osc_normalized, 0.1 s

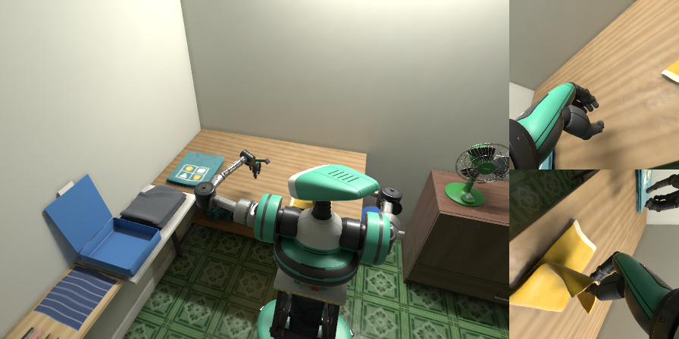R 526 65 118, 54 -38 -75, 20 93 -32, 2, tips 17 36 126, 21 52 126, 6 52 127, -12 47 122, -28 49 109. L 531 398 149, 0 0 -100, -100 -1 0, 28, tips 15 -25 124, 21 -68 125, 4 -68 125, -12 -69 122, -28 -71 109. Base. Camera -763 -4 1238, 75 24 -61, 28 -96 -3

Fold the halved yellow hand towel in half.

[0.000, 0.000, 0.012, 0.000, 0.000, 0.000, 1.00, 0.000, 0.000, 0.000, 0.000, 0.000, 0.000, 0.000, 0.000, 0.000, 0.000, 0.000, 0.000, 0.000, 0.000, 0.000, 0.000, 0.000, 0.000, 0.000, 0.000, 0.000, 0.41, 0.000, 0.000, 0.000, 0.000, 0.000, 0.000, 0.000, 0.000, 0.000, 0.000, 0.000, 0.000, 0.000, 0.000, 0.000, 0.000, 0.000, 0.000]
